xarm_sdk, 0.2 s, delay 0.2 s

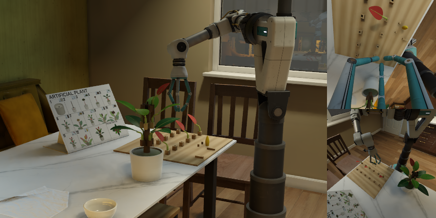R 302 -418 207, 1 18 -98, -69 72 13, 15, tips 0 -14 199, 12 7 199, -12 7 199. Base. Camera 656 1736 698, -13 -97 -22, -99 13 1
arm.set_servo_cartesian([301.7, -418.4, 207.1, 172.8, 7.6, -137.2])
arm.set_gripper_position(74)
arm.move_thumb(0.0, -13.9, 199.1)
arm.move_index(12.1, 6.9, 199.3)
arm.move_middle(-12.3, 7.2, 199.2)
base.move(0.0, 0.0, 0.0)

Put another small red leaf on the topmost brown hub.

arm.set_servo_cartesian([245.7, -496.8, 135.7, 171.6, 6.2, -151.0])
arm.set_gripper_position(75)
arm.move_thumb(0.0, -13.2, 199.1)
arm.move_index(11.3, 6.3, 199.1)
arm.move_middle(-11.6, 6.6, 199.1)
base.move(0.0, 0.1, 0.0)
